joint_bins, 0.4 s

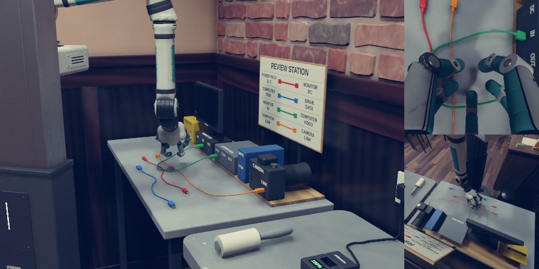R joints 63 68 111 -73 -43 106, 402 -313 83, 67 11 -73, -4 -98 -19, 42, tips 0 -30 147, 28 -9 146, 17 24 147, -17 23 146, -27 -9 146. Torso joints 872. Base. Camera -1182 -823 550, 94 24 -24, 25 -97 -1

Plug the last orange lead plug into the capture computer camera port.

86 131 113 101 139 150 68 128 128 128 128 128 128 128 128 128 128 128 128 128 128 128 128 128 128 128
